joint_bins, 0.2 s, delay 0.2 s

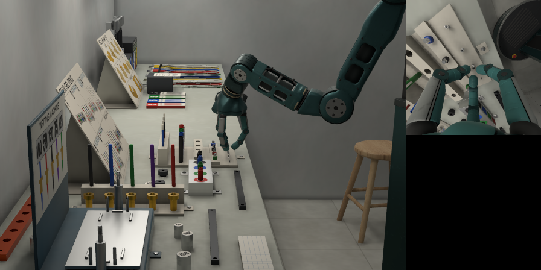R joints -49 16 100 -27 -86 -141, 401 290 47, 0 0 -100, -100 -8 0, 14, tips 0 -15 153, 13 8 152, -13 7 153. Torso joints 676. Base. Camera -1227 1226 564, 86 -45 -25, -46 -89 1

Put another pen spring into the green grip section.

128 128 128 128 128 128 24 128 128 128 128 128 128 128 128 128 128 128 128 128
